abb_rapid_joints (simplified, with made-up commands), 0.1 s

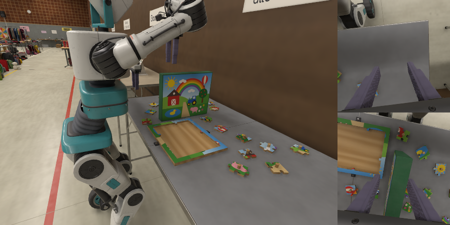R joints 119 12 -84 85 -62 103 -102, 398 -8 357, 0 0 -100, 0 100 0, 58. L joints -7 97 3 131 92 -83 41, 311 369 126, 0 0 -100, 0 100 0, 59. Torso joints 324. Base. Camera -47 -817 458, 44 80 -40, 88 -46 4
T_ROB_R: MoveAbsJ [118.5,12.3,-83.9,85.2,-62.4,103.3,-102.3], v10, fine, tool0;
T_ROB_R: g_MoveTo 58.3;
T_ROB_L: MoveAbsJ [-6.6,96.8,2.5,130.8,92.5,-82.7,41.3], v10, fine, tool0;
T_ROB_L: g_MoveTo 58.5;
Set_torso [324.0];
Set_base [0.0,0.0,0.0];

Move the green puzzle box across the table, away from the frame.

T_ROB_R: MoveAbsJ [118.6,12.1,-83.9,85.1,-62.4,103.3,-102.2], v80, fine, tool0;
T_ROB_L: MoveAbsJ [-4.8,95.9,1.2,130.9,92.1,-83.4,41.2], v150, fine, tool0;
Set_base [2.1,0.0,-1.8];
